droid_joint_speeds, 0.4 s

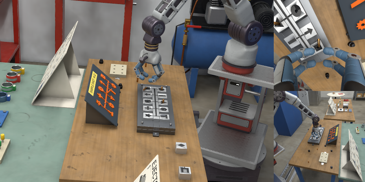R joints 37 33 106 0 41 58, 719 -324 82, 0 0 -100, -9 -100 0, 19, tips 18 -18 130, 18 17 130, -18 17 130, -18 -17 130. Torso joints 396. Base. Camera 2455 261 967, -83 -30 -46, -38 92 8

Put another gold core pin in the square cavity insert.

[0.01, 0.09, 0.04, 0.03, -0.14, -0.01, 0.85, 0.000, 0.000, 0.000, 0.000, 0.000, 0.000, 0.000, 0.000, 0.000, 0.000, 0.000, 0.000, 0.000, 0.000, 0.000, 0.000]
